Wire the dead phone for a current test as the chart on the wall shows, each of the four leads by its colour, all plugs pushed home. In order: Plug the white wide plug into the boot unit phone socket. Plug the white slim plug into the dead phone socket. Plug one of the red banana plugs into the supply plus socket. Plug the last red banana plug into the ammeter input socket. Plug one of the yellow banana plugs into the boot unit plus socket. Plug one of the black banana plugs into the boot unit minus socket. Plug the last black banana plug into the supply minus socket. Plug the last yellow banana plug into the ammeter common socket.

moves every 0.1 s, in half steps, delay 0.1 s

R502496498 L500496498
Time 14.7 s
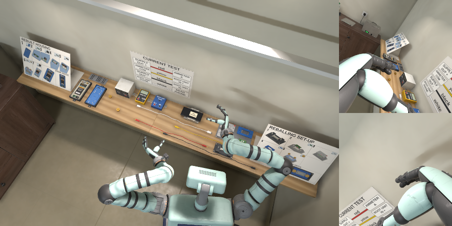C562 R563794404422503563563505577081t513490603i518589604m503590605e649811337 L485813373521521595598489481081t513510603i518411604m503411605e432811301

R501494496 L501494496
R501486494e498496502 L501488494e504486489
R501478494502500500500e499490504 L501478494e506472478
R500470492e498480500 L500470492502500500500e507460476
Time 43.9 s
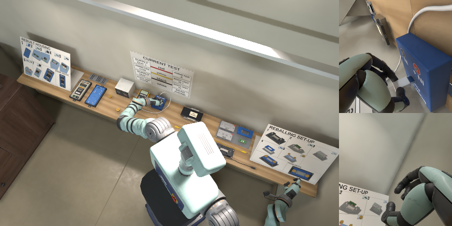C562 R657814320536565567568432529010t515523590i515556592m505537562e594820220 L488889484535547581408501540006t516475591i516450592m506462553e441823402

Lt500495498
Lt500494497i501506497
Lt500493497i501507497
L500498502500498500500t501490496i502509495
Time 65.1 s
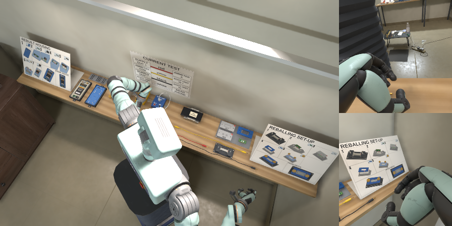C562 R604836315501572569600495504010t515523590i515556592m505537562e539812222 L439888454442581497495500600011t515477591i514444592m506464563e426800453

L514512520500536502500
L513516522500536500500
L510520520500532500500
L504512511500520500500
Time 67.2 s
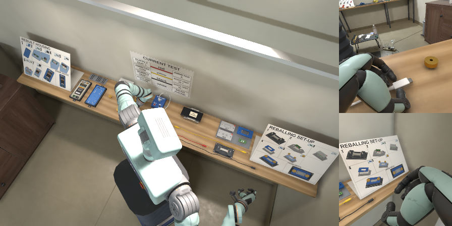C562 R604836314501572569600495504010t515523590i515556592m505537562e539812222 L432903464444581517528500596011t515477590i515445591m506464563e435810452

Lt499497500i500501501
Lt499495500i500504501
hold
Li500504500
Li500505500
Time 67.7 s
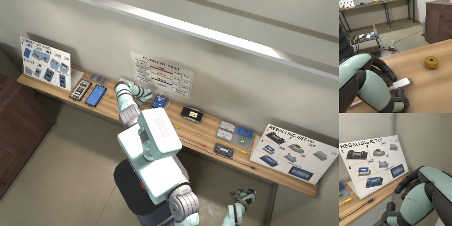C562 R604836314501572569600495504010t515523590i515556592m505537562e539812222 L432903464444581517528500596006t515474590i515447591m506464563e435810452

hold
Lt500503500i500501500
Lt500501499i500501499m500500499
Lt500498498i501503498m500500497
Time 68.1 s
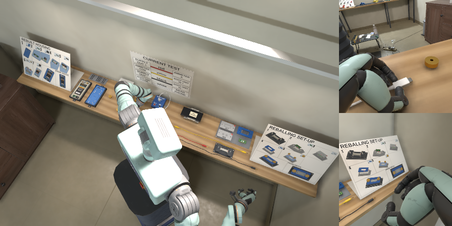C562 R604836314501572569600495504010t515523590i515556592m505537562e539812222 L432903464444581517528500596004t515473590i515450591m506464563e435810452

Lt500495498i501504498
L500498500m500500497
L500492500t500495499i500504499m500500497
L500486500t500496499
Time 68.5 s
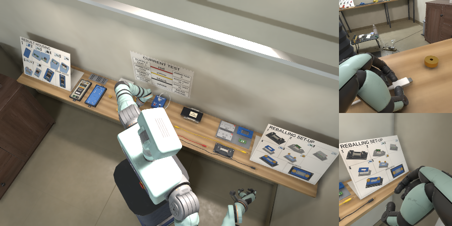C562 R604836315501572569600495504010t515523590i515556592m505537562e539812222 L432903464444581517528500596003t515472589i516450590m506464560e435810452

L504478499t500498500i500502500m500500497
L507468496t500499500
L511458496
L512456498m500499499
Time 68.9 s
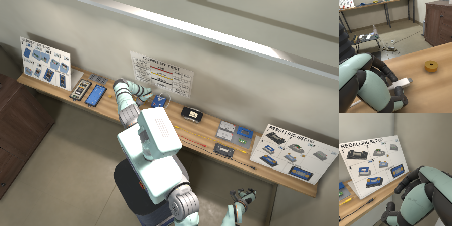C562 R604836315501572569600495504010t515523590i515556592m505537562e539812222 L433898464444581517528500596003t515473590i515450591m506464556e433804453

L508470498t500498499
Lt500497499i500503499m500499498
hold
Lm500500499
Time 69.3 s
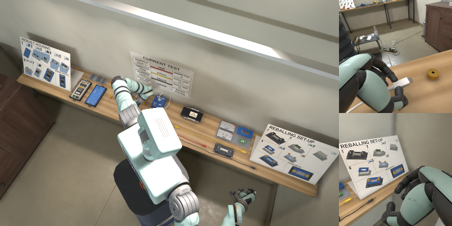C562 R604836315501572569600495504010t515523590i515556592m505537562e539812222 L434893464444581517528499596004t515473590i515450591m506463555e432802454

Lm500500501
hold
L500496498
hold
hold
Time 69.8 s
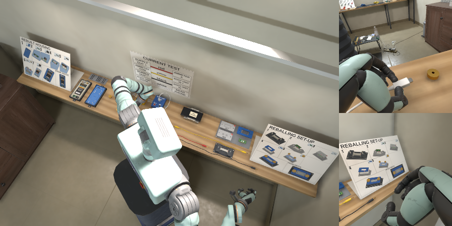C562 R604836315501572569600495504010t515523590i515556592m505537562e539812222 L434893463444581517528500596004t515472590i515450591m506462555e432802454

L500498498
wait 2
L503486493500488500500i501504498
L503474487500476500500t501496499m500500499e483488497
L501476487500468500500e480492494
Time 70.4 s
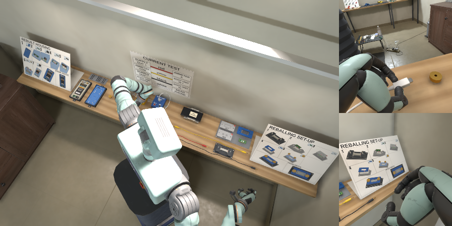C562 R604836315501572569600495504010t515523590i515556592m505537562e539812222 L435890462443581512519500598003t515472590i515451591m506462555e430800454

L502484489500464500500t501495499i501505498m500500498
L504486491500462500500t500496499i500504498
L506486491500462500500
L506486491500464500500
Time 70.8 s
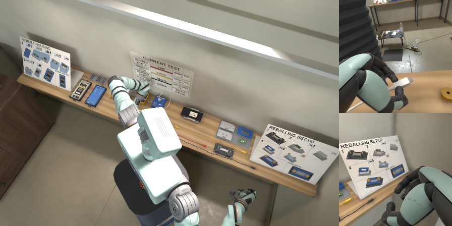C562 R604836315501572569600495504010t515523590i515556592m505537562e539812222 L435887459442581495491499600003t515472590i515451591m506462554e427799453

L506486491500464500500i501504498
L506486489500462500500
L508486488500462498500
L510486488500462498500
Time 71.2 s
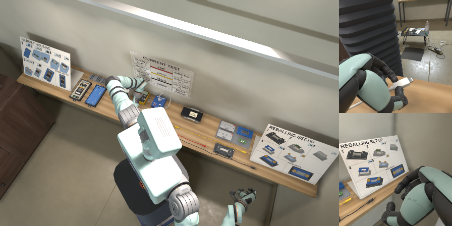C562 R604836315501572569600495504010t515523590i515556592m505537562e539812222 L437885457445581481466499594003t515472590i515451592m506462553e424798452

L512484487500462500500
L512486487500462500500t501495498i501505498
L512486487500462498500t501494497i501506497
L514486487500464498500t501493497i501507496m500500499
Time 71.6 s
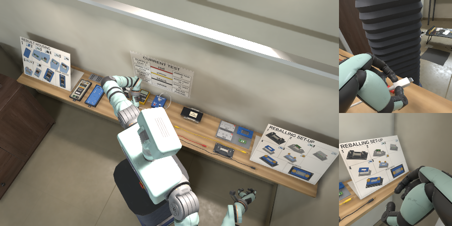C562 R604836315501572569600495504010t515523590i515556592m505537562e539812222 L440882453455581464437500578003t515472590i516451592m506462553e418796449

L516486487500464498500i501508496
L516488489500462498500t501492496i501508495
L518488488500462500500t501491496i502509495
L520488488500462500500
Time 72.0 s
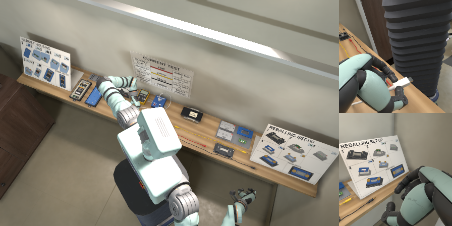C562 R604836315501572569600495504010t515523590i515556592m505537562e539812222 L444880451465582454420500560003t515472590i515451591m506462553e413794447

L522490489500462498500
L522490489500462498500e471498477
L524492489500462498500
L527492490500462498500
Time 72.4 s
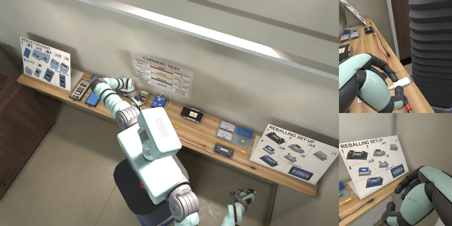C562 R604836315501572569600495504010t515523590i515556592m505537562e539812222 L450878448483582445405500531003t515472590i516451591m506462553e406792441

L529492494500462500500
L531494493502464500500
L534496495502464498500
L534498497500462498500
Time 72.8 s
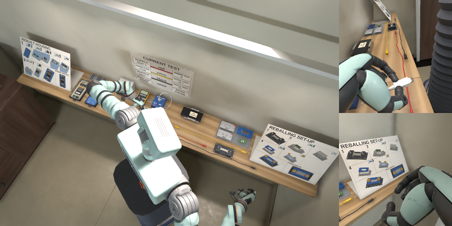C562 R604836315501572569600495504010t515523590i515556592m505537562e539812222 L456877446497582443400500506003t515472590i516451591m506462553e402791438

L536500499500462500500
L541502500502462500500
L543504501502462498500
L546506503502462498500
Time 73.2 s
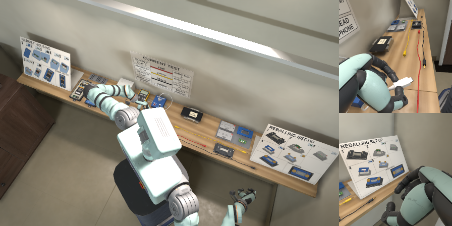C562 R604836315501572569600495504010t515523590i515556592m505537562e539812222 L465878447514582445403501477003t515472590i516451591m506462553e398792433

L549506508502462500500
L553510511502462500500
L558512513502462500500
L561516516504464499500
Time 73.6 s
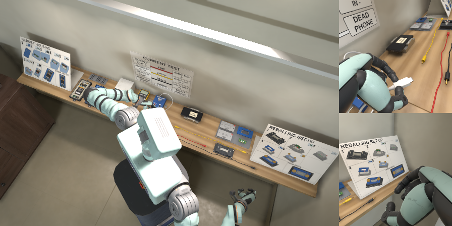C562 R604836314501572569600495504010t515523590i515556592m505537562e539812222 L478881449531582453415501447003t515472590i516451591m506462553e398797431

L563518520504464499500
L570522522502462500500
L573526526502462500500
L576528531504462501500
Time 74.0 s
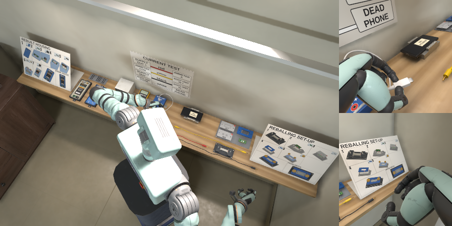C562 R604836314501572569600495504010t515523590i515556592m505537562e539812222 L492885454542582463432502427003t515472590i516451591m506462553e404801436

L579530535502462502500
L577532535503466504500
L572532534503470504500
L561524526503476504500
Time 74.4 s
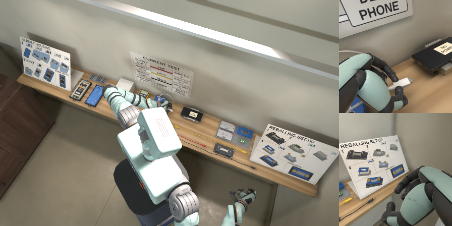C562 R604836315501573569600495504010t515523590i515556592m505537562e539812222 L509893462550583476454503411003t515472590i516451591m506462553e419809444

L549518518502482502500
L537514513502488502500
L528508506502492502500
L517502503t502492497i500507497
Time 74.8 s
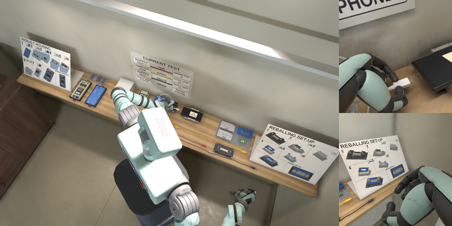C562 R604836315501572569600495504010t515523590i515556592m505537562e539812222 L519897466552584484465503406003t515472590i516451591m506462553e429817445

L504500501t502495498i500504498
Lt502496498i500503498
Lt501496498
Lm500500501
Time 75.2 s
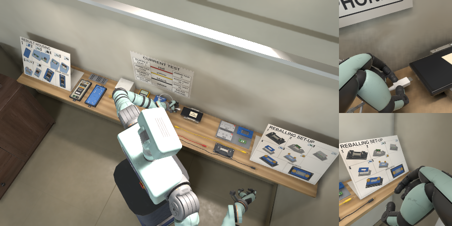C562 R604836315501572569600495504010t515523590i515556592m505537562e539812222 L520898466552584485466504406003t517472590i515451591m506462553e431818445

hold
hold
hold
L500496500500502500500
L502496500500506498500
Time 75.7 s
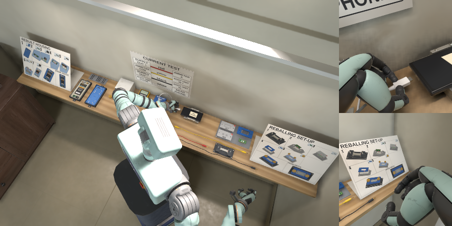C562 R604836315501572569600495504010t515523590i515556592m505537562e539812222 L520898466552584484466504406003t517472590i515451591m506462553e431818445

L504498499499510496500
L504498497499512496500
L504496497499512496500
L502496500499508496500
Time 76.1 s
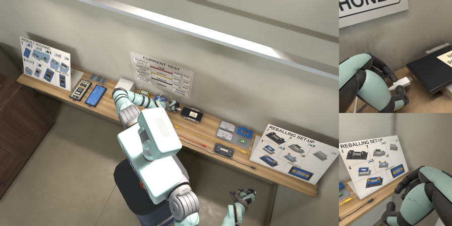C562 R604836315501572569600495504010t515523590i515556592m505537562e539812222 L521897466552583480459504409003t517472590i515451591m506462553e431818445

hold
hold
L502498498502500500500
L504498497
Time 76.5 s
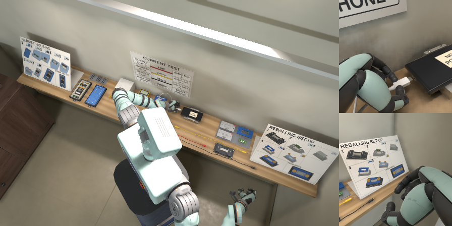C562 R604836315501572569600495504010t515523590i515556592m505537562e539812222 L522897466553582479457505410003t517472590i515451591m506462553e431819444

L505498497
L505498497e508496507
L505498497e508496507
L505498497e505500503
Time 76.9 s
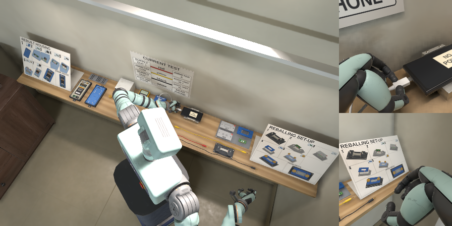C562 R604836315501572569600495504010t515523590i515556592m505537562e539812222 L522897465553582479457505410003t517472590i515451591m506462553e431818445

Lt499496498e502502500
Lt500495498i501505498
Lt500494497i501506497m500500499
Lt500493497i501507497
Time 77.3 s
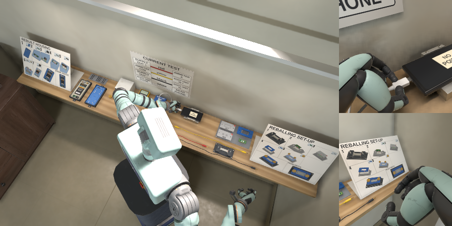C562 R604836315501572569600495504010t515523590i515556592m505537562e539812222 L523897465553582479457505410003t516472590i515451591m506462553e432818445

Lt501490495i502510495
Lt501483491i503516491m500500501
Lt502479487i504519486
L504500497i503520486
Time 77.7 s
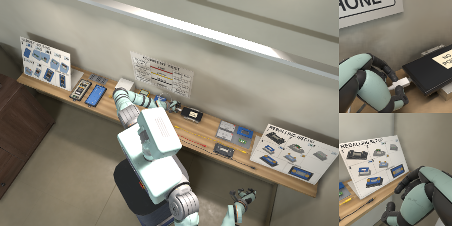C562 R604836315501572569600495504010t515523590i515556592m505537562e539812222 L523897465553582479457505410003t516472590i516451592m506462553e432818445

Lt503478486i504521485m500500499
L505498495
L507498494
L509500494
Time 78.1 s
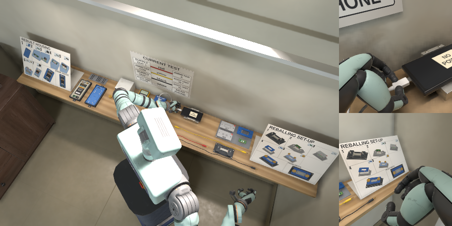C562 R604836315501572569600495504010t515523590i515556592m505537562e539812222 L523898465553582479457505410003t515472591i515451592m506462553e432819445

L511500492
L512498491
L512496491
L512496491
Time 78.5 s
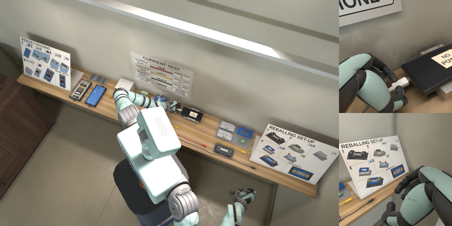C562 R604836315501573569600495504010t515523590i515556592m505537562e539812222 L523898465553582479457505410002t515471590i515451592m506463552e432819445

L512496491
L514496491
L515496493
L515498493
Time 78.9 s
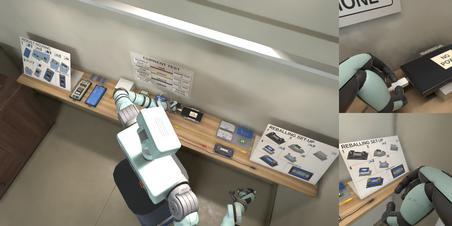C562 R604836315501573569600495504010t515523590i515556592m505537562e539812222 L524898465553582479457505410003t515472590i515450592m506463552e433819445

L514498491
hold
hold
L509498494500500502500
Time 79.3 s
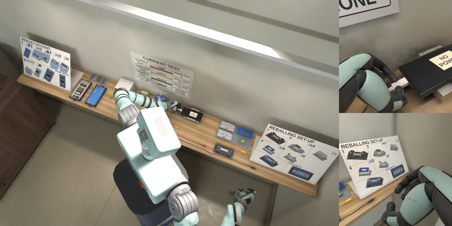C562 R604836315501573569600495504010t515523590i515556592m505537562e539812222 L525898464553582479457505410003t515472590i515450592m506463552e433819445

hold
hold
hold
L509496492
L509498492
